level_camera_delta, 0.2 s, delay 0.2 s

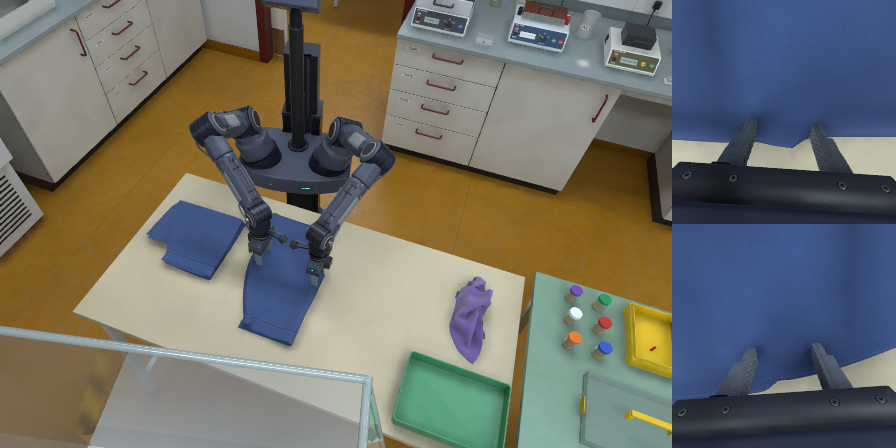R -195 1380 979, 0 100 0, -35 0 -94, 60. L 1 1393 907, 0 100 -1, 34 1 94, 60. Base. Camera 1410, 4 77 63, 100 -5 0

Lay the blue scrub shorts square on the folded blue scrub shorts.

R499511501500499500500 L500503500501500500501 B500500500
